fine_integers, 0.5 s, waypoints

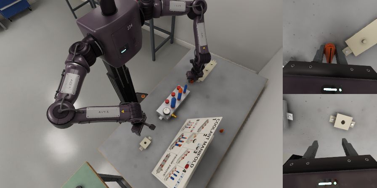R 405 -248 972, 0 0 -100, 34 -94 0, 68. L 421 318 876, -9 8 -99, 67 74 0, 31. Base. Camera 670 -380 1848, -42 31 -85, 73 67 -12
40519,-24773,97224,30927,5483,48,6760,42112,31764,87575,-10860,-28216,-685,3094,0,0,0

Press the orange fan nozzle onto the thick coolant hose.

40499,-24741,97241,30941,5483,57,6760,41662,29358,97224,-12405,-27660,-758,1948,4,-5,0
